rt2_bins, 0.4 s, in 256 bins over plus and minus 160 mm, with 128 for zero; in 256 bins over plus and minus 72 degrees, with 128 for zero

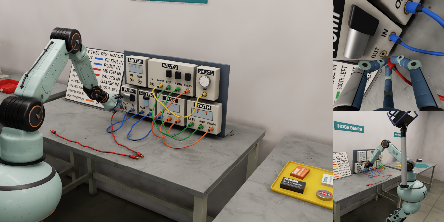R 668 123 68, 79 -4 -61, -61 3 -79, 11, tips 0 -10 147, 14 7 147, -13 7 146. Base. Camera -787 -1092 748, 79 50 -35, 53 -85 1

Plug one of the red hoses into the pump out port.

0 141 129 126 128 128 128 255 128 128 128 128 128 128 128 128 128 128 128 128
